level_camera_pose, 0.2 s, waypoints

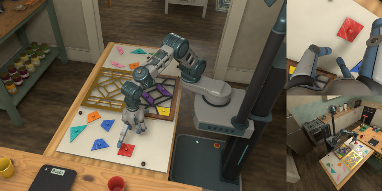R -46 966 755, 1 100 1, -84 0 54, 27, tips 0 -23 158, 124 0 138, 0 23 158, -124 0 138. Base. Camera 1894, 0 70 72, 100 0 0
R488742439501600501416500554027t500500500i500500500m500500500r500500500 B500500500

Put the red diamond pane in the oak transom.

R483742427500600500415500553026
